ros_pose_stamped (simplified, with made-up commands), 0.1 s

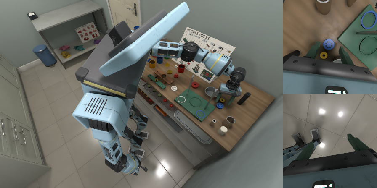R 118 -300 393, 0 0 -100, -2 -100 0, 110. L 641 157 927, -4 -25 -97, -99 12 1, 63. Base. Camera 293 -447 1716, -21 56 -80, 96 25 -8
right_pose: {position: {x: 0.1177, y: -0.3003, z: 0.3934}, orientation: {x: -1.000, y: 0.008, z: -0.002, w: 0.001}}
right_gripper: {position: 0.1100}
left_pose: {position: {x: 0.6411, y: 0.1571, z: 0.9271}, orientation: {x: 0.660, y: -0.740, z: 0.083, w: 0.099}}
left_gripper: {position: 0.0631}
base: {forward: 0.0000, left: 0.0000, turn_left: 0.000}

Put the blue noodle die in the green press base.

right_pose: {position: {x: 0.1176, y: -0.3002, z: 0.3933}, orientation: {x: -1.000, y: 0.008, z: -0.002, w: 0.001}}
left_pose: {position: {x: 0.6420, y: 0.1567, z: 0.9141}, orientation: {x: 0.660, y: -0.740, z: 0.085, w: 0.098}}
base: {forward: 0.0001, left: 0.0000, turn_left: 0.000}
